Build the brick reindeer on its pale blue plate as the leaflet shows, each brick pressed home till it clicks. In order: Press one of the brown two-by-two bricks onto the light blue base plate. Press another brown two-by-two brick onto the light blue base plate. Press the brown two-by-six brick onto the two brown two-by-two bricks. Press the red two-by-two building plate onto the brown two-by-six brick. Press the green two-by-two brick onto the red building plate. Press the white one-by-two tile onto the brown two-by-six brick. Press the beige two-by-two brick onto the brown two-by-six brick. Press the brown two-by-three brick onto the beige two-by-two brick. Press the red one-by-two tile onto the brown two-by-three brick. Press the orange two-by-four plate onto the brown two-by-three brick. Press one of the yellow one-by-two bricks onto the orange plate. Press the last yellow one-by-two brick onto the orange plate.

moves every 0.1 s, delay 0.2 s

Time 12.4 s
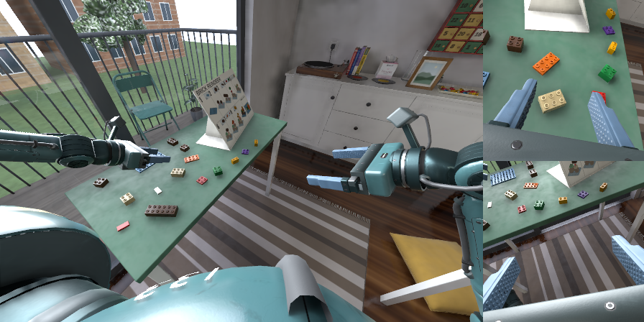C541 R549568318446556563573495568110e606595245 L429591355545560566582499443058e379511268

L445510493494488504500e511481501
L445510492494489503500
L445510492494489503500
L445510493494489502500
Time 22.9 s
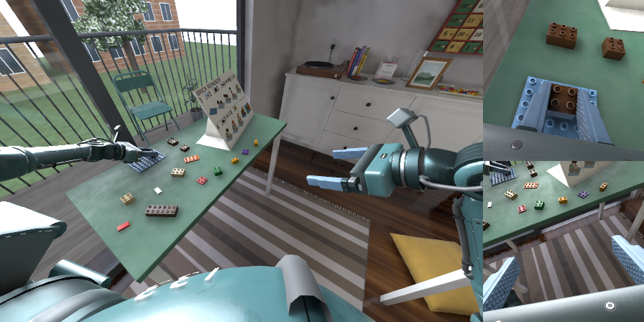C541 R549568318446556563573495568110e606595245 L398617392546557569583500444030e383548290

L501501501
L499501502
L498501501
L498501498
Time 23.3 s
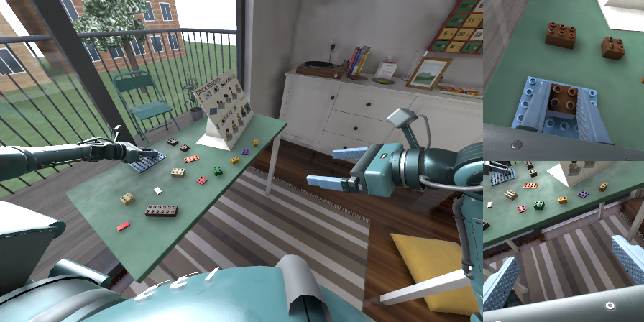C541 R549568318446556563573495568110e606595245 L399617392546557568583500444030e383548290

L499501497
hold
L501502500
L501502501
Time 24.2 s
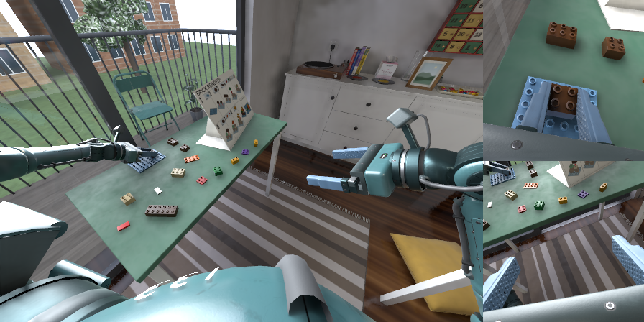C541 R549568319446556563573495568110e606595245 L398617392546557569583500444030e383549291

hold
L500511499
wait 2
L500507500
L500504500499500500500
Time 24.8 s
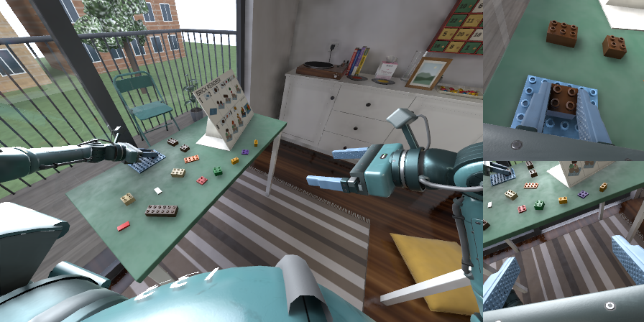C541 R549568319446556563573495568110e606595245 L398617392546557569583500444030e383549291

L500503500
L500502500500500500510
hold
hold
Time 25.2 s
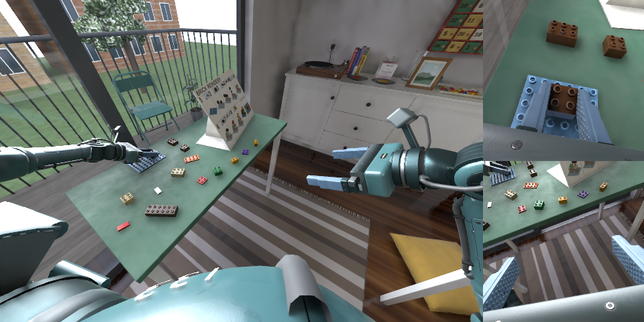C541 R549568318446556563573495568110e606595245 L398617392545557568583500444030e383548291

L501499501
L501498501
L500490499
L503482498500500500511
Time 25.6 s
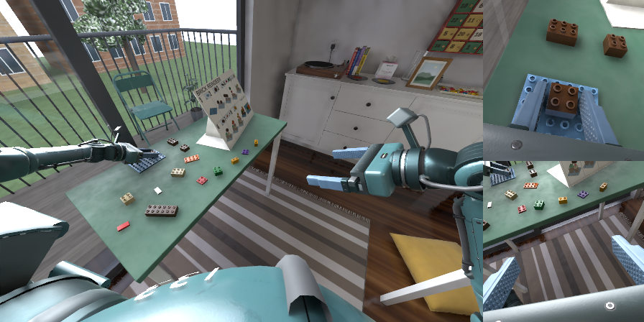C541 R549568318446556563573495568110e606595245 L398618392545557568583500444040e383548290

L518480503501499499500
L536483510502499498500
L546488515503498498500
L548493516503498498500
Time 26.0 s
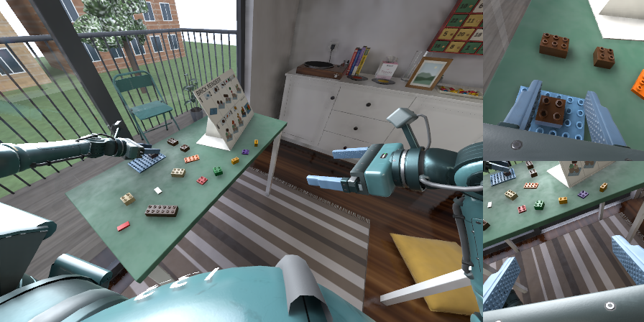C541 R549568318446556563573495568110e606595245 L404611393545556569584500445051e381546288

L548498517503498498500
L543502516503498498500
L530507512
L515510508
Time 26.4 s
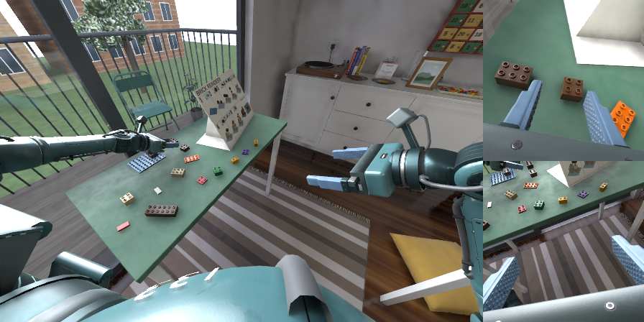C541 R549568318446556563573495568110e606595245 L424609400545552573585500448051e385545294

L505507505
L502503502
L500501500501500500500
hold
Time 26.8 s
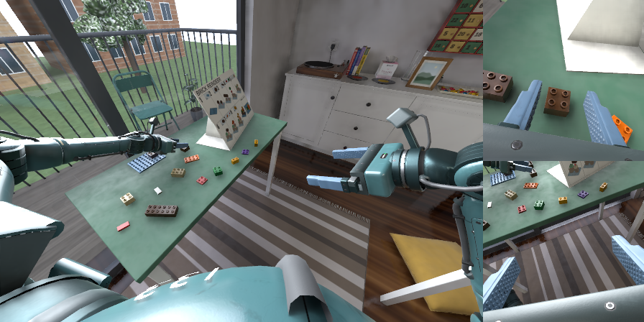C541 R549568318446556563573495568110e606595244 L430612403545551574586500448051e389548298

hold
hold
L500503502
L501507504
L503512506
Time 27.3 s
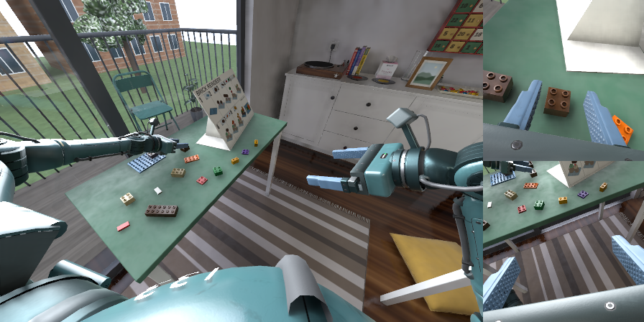C541 R549568318446556563573495568110e606595245 L430612403545550574586500448051e389549298

L503516507500499500500e510509509
L502513506e508507506
L502507504500500500492
hold
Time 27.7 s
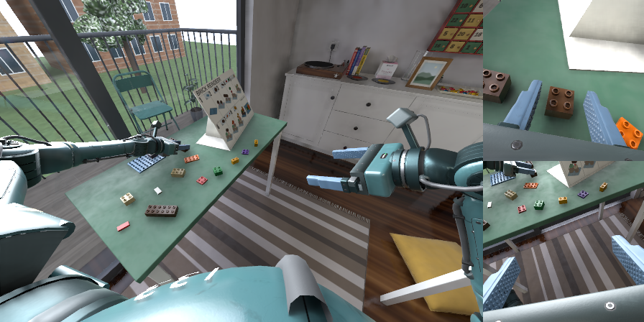C541 R549568318446556563573495568110e606595245 L431616405544550574586500449051e392553301

L500502500
hold
L500500500500500500460
L500500500500500500460
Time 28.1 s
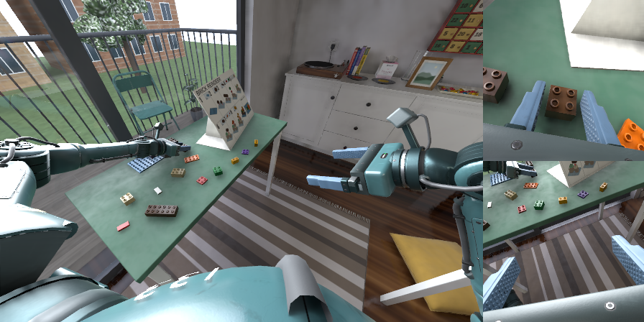C541 R549568318446556563573495568110e606595245 L431618406545550574586500448043e393554302

L500500500500500500466
hold
L499495499
L497486498
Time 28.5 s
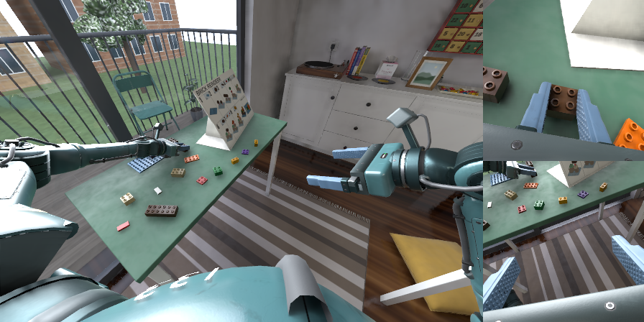C541 R549568318446556563573495568110e606595245 L431618406545550574586500448030e393554302

L488479491
L475479481500501500500
L464483474
L460489472500502499500
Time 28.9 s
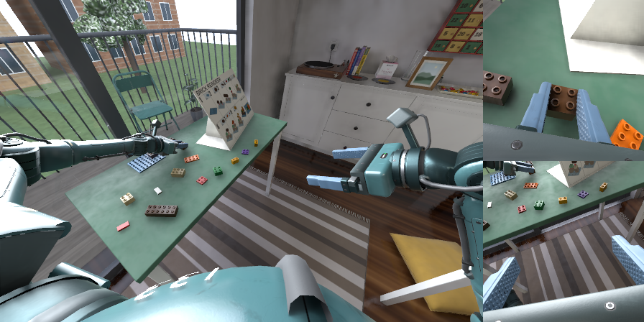C541 R549568318446556563573495568110e606595244 L429614405544550574586500449030e390550300

L458494471
L458495471500502500500
L458495471
L458495471500501500500
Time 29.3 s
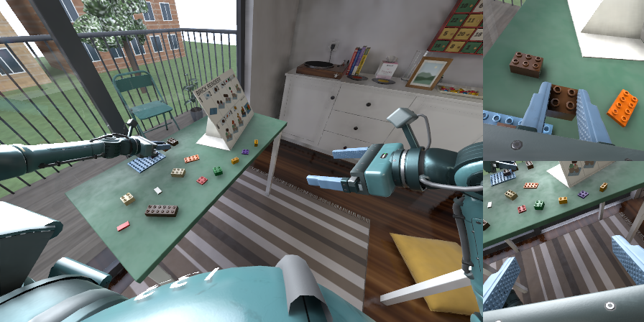C541 R549568318446556563573495568110e606595245 L412608393546550574585500447030e380546287

L460501473500502500500
L463511477
L474517486
L489518496
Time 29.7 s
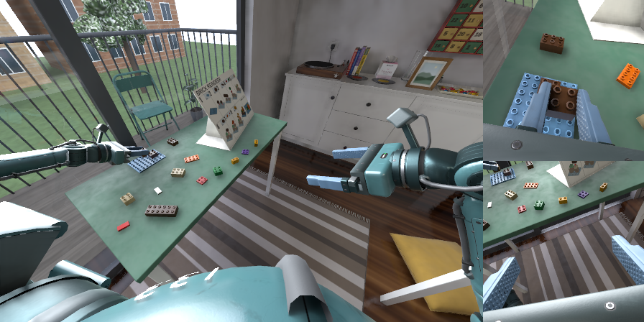C541 R549568318446556563573495568110e606595245 L395607380547550573584500445030e375544275

L499515502
L501509502
hold
hold
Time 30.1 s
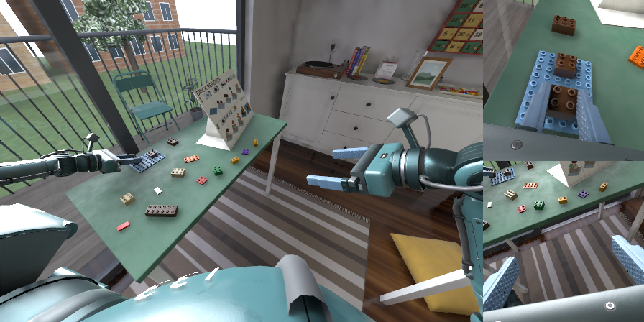C541 R549568318446556563573495568110e606595245 L388614377548550572583500444030e375546276

hold
L502501502
L503502504
L503502504
L501502502
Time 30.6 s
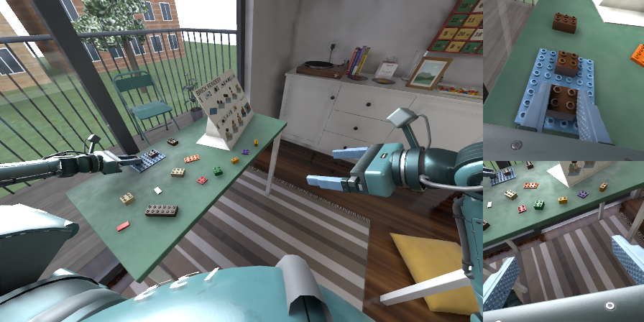C541 R549568318446556563573495568110e606595245 L389614377548550572583500445030e375546277

L501503501
L501504500
hold
L501501500
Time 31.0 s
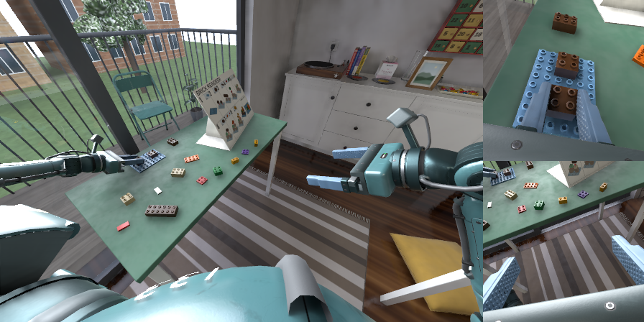C541 R549568318446556563573495568110e606595245 L389615379548550572583500445030e376547278

L501501501
L500501502
L498501500
L498501498
